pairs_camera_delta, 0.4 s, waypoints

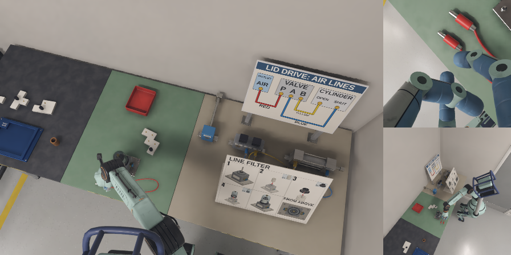R -400 240 1331, -41 32 85, 91 21 36, 26, tips 0 29 102, 15 8 146, -15 9 147. Base. Camera 1408, 0 -38 -92

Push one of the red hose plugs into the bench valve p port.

position x=-13 y=+19 z=+47 grip=-1 thumb thumb_x=+0 thumb_y=+0 thumb_z=-1 index index_x=+0 index_y=+0 index_z=+0 middle middle_x=+0 middle_y=+0 middle_z=+0
